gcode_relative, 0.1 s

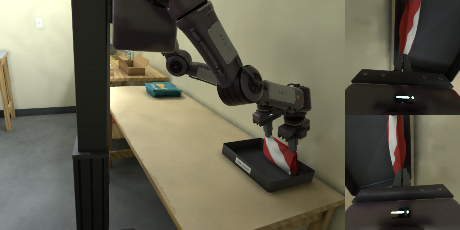R 640 -92 916, 33 11 -94, 92 17 35, 2. L 616 36 917, 35 2 -94, -92 -18 -34, 2. Base. Camera -60 -819 1346, 25 90 -36, 97 -24 9

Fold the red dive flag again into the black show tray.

T1 G91 G1 X-4.9 Y-1.0 Z0.0 A0.0 B0.0 C0.0 S0.0
T2 G91 G1 X-5.8 Y-1.1 Z-0.5 A0.0 B0.0 C0.0 S0.2
